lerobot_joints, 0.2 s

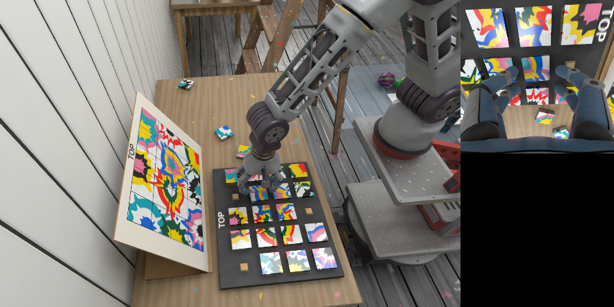R joints -15 31 113 0 36 16, 781 130 59, 1 0 -100, 100 -2 1, 60, tips 19 -38 146, 18 37 146, -18 39 146, -18 -39 147. Torso joints 386. Camera 896 555 746, -5 -62 -78, -100 9 -1
{"j1.pos": -14.8, "j2.pos": 30.6, "j3.pos": 113.3, "j4.pos": 0.1, "j5.pos": 35.6, "j6.pos": 15.8, "grip.pos": 47, "thumb_x.pos": 18.6, "thumb_y.pos": -38.1, "thumb_z.pos": 146.5, "index_x.pos": 18.4, "index_y.pos": 37.5, "index_z.pos": 146.2, "middle_x.pos": -18.4, "middle_y.pos": 38.8, "middle_z.pos": 146.4, "ring_x.pos": -18.4, "ring_y.pos": -39.0, "ring_z.pos": 146.6, "t1.pos": 386.3}

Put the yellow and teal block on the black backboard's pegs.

{"j1.pos": -10.0, "j2.pos": 29.1, "j3.pos": 114.0, "j4.pos": 0.1, "j5.pos": 36.4, "j6.pos": 16.0, "grip.pos": 48, "thumb_x.pos": 18.6, "thumb_y.pos": -37.9, "thumb_z.pos": 146.5, "index_x.pos": 18.4, "index_y.pos": 37.8, "index_z.pos": 146.2, "middle_x.pos": -18.4, "middle_y.pos": 37.8, "middle_z.pos": 146.3, "ring_x.pos": -18.4, "ring_y.pos": -38.0, "ring_z.pos": 146.6, "t1.pos": 386.3}
